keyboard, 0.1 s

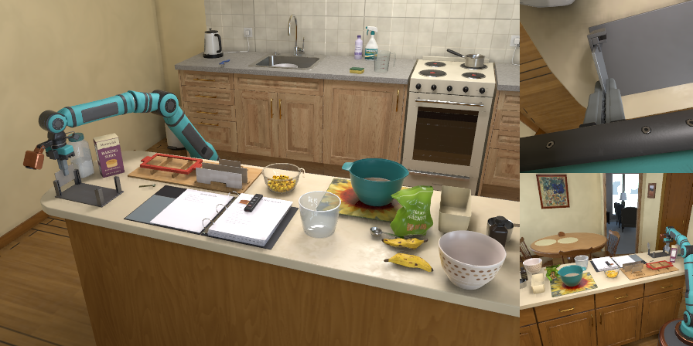R -849 854 1827, 0 100 0, 91 0 -40, 2. Base. Camera 1851, -2 44 90, 100 4 0

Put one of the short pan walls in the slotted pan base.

> f6 x2
